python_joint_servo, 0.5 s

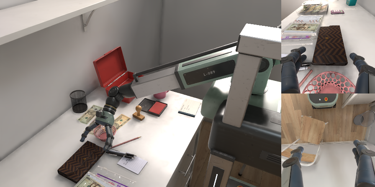R joints -22 102 217 0 -102 -68, 630 60 320, 0 0 -100, 0 100 0, 126, tips 0 -75 146, 12 74 147, -12 74 147. L joints 106 65 189 -62 -66 -170, -308 687 41, -83 -5 -56, -1 100 -8, 115, tips 0 67 145, 12 -65 146, -12 -66 146. Torso joints 676. Camera -872 141 815, 72 40 -56, 49 -87 0
right.servo_j([-0.377, 1.774, 0.217, -0.001, -1.775, -1.194])
right.gripper.move(0.126)
right.move_thumb(0.000, -0.075, 0.146)
right.move_index(0.012, 0.074, 0.147)
right.move_middle(-0.012, 0.074, 0.147)
left.servo_j([1.857, 1.133, 0.189, -1.087, -1.153, -2.973])
left.gripper.move(0.115)
left.move_thumb(0.000, 0.067, 0.145)
left.move_index(0.012, -0.065, 0.146)
left.move_middle(-0.012, -0.066, 0.146)
torso.move(0.676)

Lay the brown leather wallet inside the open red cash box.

left.servo_j([1.862, 1.106, 0.205, -1.102, -1.166, -2.926])
left.gripper.move(0.114)
left.move_thumb(0.000, 0.066, 0.145)
left.move_middle(-0.012, -0.065, 0.146)
